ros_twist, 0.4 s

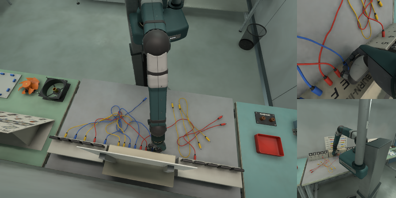R 676 -109 43, 24 -63 -74, 27 77 -58, 1, tips 18 34 106, 18 55 109, 7 45 63. Base. Camera 790 -131 943, -44 6 -90, 17 98 -1

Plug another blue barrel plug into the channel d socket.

twist: {linear: {x: 0.000, y: 0.000, z: 0.000}, angular: {x: 0.00, y: 0.00, z: 0.00}}
gripper: {position: 0.008}
thumb: {thumb_x: 0.002, thumb_y: -0.038, thumb_z: 0.011}
index: {index_x: -0.008, index_y: 0.047, index_z: 0.021}
middle: {middle_x: 0.000, middle_y: 0.000, middle_z: 0.000}
cmd_vel: {linear: {x: 0.000, y: 0.000}, angular: {z: 0.000}}
